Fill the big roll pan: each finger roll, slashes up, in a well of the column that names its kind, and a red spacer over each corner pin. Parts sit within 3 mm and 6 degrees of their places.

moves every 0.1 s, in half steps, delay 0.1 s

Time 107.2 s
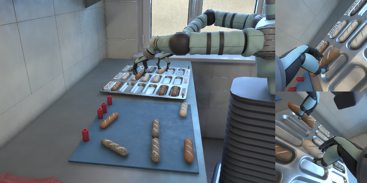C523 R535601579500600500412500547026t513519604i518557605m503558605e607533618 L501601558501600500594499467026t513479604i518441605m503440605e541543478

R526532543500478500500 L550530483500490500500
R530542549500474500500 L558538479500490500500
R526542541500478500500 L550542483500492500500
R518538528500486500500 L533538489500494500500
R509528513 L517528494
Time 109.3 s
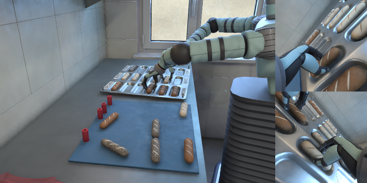C523 R542620591501600500404501528028t513517605i518558605m503558605e617545628 L515620553501600500597499476028t513481604i518440605m503440605e542553475

R502490498 L502488498t500502500i500498500m500496500
R502474500t500494500i500507500m500507500 L500474500t500505500i500495500m500494500
R502456500t500496500e502470502 L502456500t500505500m500496500e496472502
R502436500t500498500e502458502 L504438498t500504500
R502428498e506456503 L502430498
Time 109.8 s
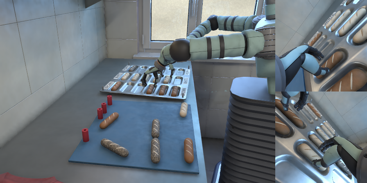C523 R542614591501600500404501528040t513513605i518565605m503565605e617542629 L515613553501600500597499476038t512485604i518435605m503434605e541549475

R502436498e506462503 L502436498
R502450498 L502450498
R500472500 L502474500
L500490500
hold
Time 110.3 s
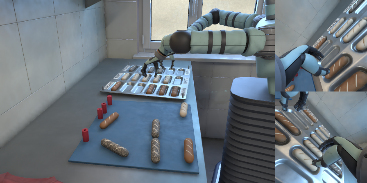C523 R542601591501600500404501528040t513513605i518566605m503566605e619532630 L515601553501600500597499476040t512486604i518434605m503434605e540541473

L502496498
hold
B502504506
B505510518
B508518531
B510525542
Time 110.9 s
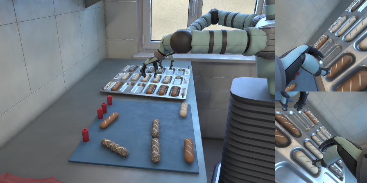C523 R539601588500600500403500525040t513513605i518566605m503566605e614532627 L513601549500600499598500478040t512486604i518434605m503434605e539541469

B513531552
B515536561
B516540568
B516543573
B517544575
